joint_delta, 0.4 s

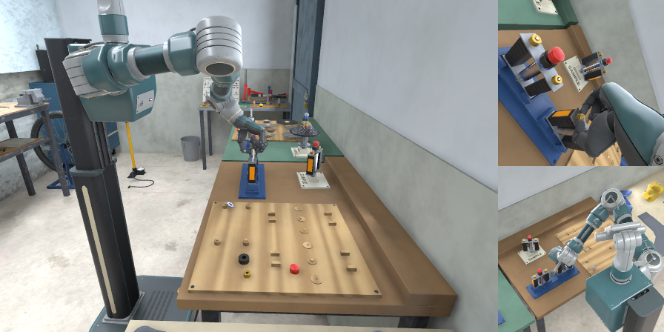R joints 102 14 -118 120 50 -82 92, 457 33 106, 10 -32 -94, 95 31 -1, 1, tips 17 35 105, 18 58 107, 6 43 72, -10 40 64, -21 39 58. Torso joints 730. Base. Camera 498 -869 440, -6 92 -38, 100 7 1

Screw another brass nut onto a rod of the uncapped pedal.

R443382563276784253840499t502510496i502489495m500500496r500500497l501501497 B500500500
